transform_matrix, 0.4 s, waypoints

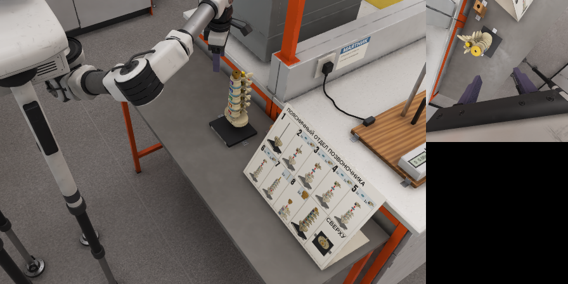R 674 -156 358, 0 0 -100, -70 -72 0, 70. Base. Camera 80 -1032 1171, 36 55 -75, 84 -54 1
matrix: 0.718 -0.696 -0.001 0.674 -0.696 -0.718 0.002 -0.156 -0.002 -0.001 -1.000 0.358; gripper: 0.070
base: 0.000 0.000 0.000

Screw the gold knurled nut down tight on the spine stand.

done
